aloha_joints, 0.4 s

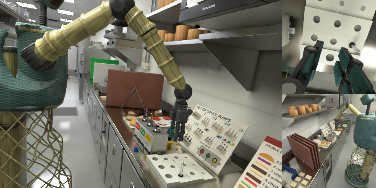R joints 129 28 -8 87 -17 -39 -11, 764 -551 179, 0 1 -100, -3 -100 -1, 33. Torso joints 833. Base. Camera 294 -1322 544, 31 93 -19, 95 -29 11
[2.259, 0.486, -0.134, 1.527, -0.300, -0.679, -0.200, 0.29, 0.833, 0.000, 0.000, 0.000]

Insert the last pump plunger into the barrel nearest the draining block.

[2.144, 0.595, -0.120, 1.367, -0.313, -0.703, -0.302, 0.29, 0.833, 0.000, 0.000, 0.000]
